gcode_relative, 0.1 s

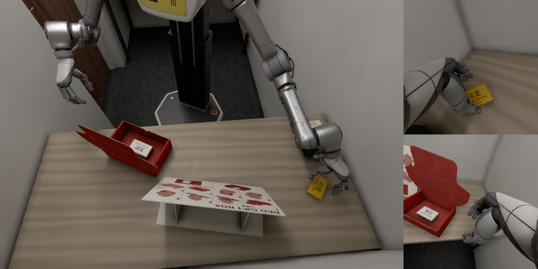R 543 -160 229, -2 34 -94, 100 5 -1, 49, tips 13 18 134, 25 84 136, 6 83 135, -11 84 131. L 468 852 63, 27 -5 -96, -20 -98 0, 77, tips 11 -4 134, 25 -97 136, 6 -98 135, -11 -98 132. Base. Camera 870 498 899, -44 -19 -88, -39 92 -1

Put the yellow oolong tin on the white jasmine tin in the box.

T1 G91 G1 X0.0 Y0.0 Z0.0 A0.0 B0.0 C0.0 S49.1
T2 G91 G1 X-0.5 Y0.0 Z-10.3 A0.0 B0.0 C0.0 S76.7
T2 M100 (index) 0.0 1.1 0.0
T2 M100 (middle) 0.0 2.1 0.0
T2 M100 (ring) 0.0 1.1 0.0
